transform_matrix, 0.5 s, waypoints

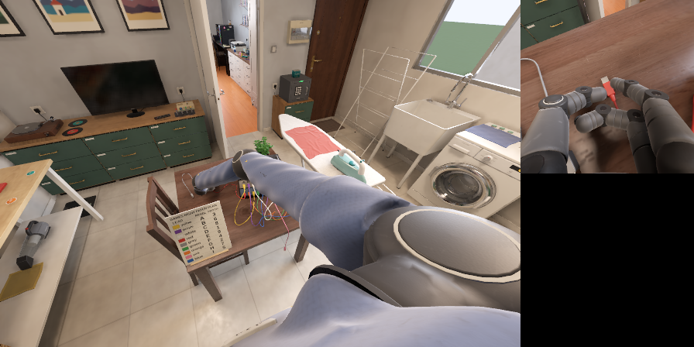R 1097 -234 761, 68 -36 -64, -58 -79 -18, 0, tips 0 -12 166, 15 14 178, -15 -25 119. Base. Camera 129 -48 1737, 61 -39 -69, -54 -84 0
matrix: 0.446 -0.584 0.678 1.097 -0.496 -0.792 -0.355 -0.234 0.745 -0.178 -0.643 0.761; gripper: 0.000; thumb: 0.000 -0.012 0.166; index: 0.015 0.014 0.178; middle: -0.015 -0.025 0.119
base: 0.000 0.000 0.000

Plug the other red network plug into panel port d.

matrix: 0.442 -0.587 0.678 1.092 -0.499 -0.789 -0.358 -0.234 0.745 -0.180 -0.642 0.777; thumb: 0.000 0.001 0.159; index: 0.015 -0.002 0.171
